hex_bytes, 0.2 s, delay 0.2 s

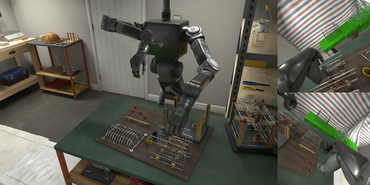R -10 483 1138, 0 100 0, -58 0 -82, 41, tips 15 19 124, 24 75 125, 6 75 125, -10 40 66, -21 39 60. L 112 607 729, -20 98 -6, 52 16 84, 4, tips 18 -33 106, 18 -61 108, 6 -43 74, -10 -40 66, -22 -39 60. Base. Camera 757, -2 47 88, 100 4 0

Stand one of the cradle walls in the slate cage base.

80080080080080080092A8008008008008008008008008008008008008008008007F6805848800800800F3E800800800800800800800800800800800800800800800800800800
